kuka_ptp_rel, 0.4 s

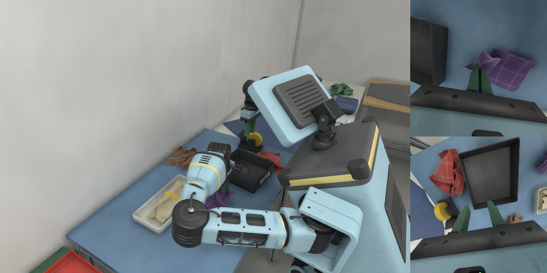R joints 139 43 -83 106 109 -104 -109, 466 -198 202, 0 1 -100, 9 100 1, 40. L joints 126 39 -86 118 101 -81 -104, 429 93 90, -2 -23 -97, 6 97 -23, 3. Torso joints 363. Base. Camera 37 838 821, 47 -72 -50, -84 -54 -1

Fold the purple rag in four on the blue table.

L: PTP_REL {A1 -1.47, A2 5.62, A3 2.14, A4 1.28, A5 1.77, A6 1.33, A7 -4.90}
L: GRIP(4.2)
